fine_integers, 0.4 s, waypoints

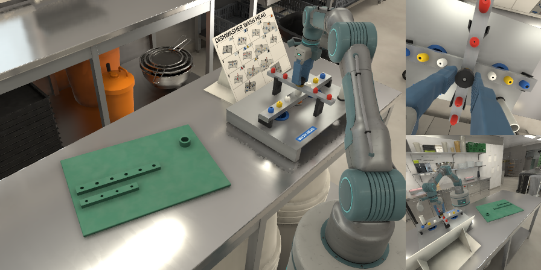R 684 -291 177, 1 1 -100, 32 -95 0, 34. Base. Camera -402 640 1041, 69 -32 -64, -42 -91 1
68420,-29068,17671,-30945,-5070,-109,3425,0,0,0

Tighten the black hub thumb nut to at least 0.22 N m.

67985,-29178,17598,-31428,1,37,0,6,3,0
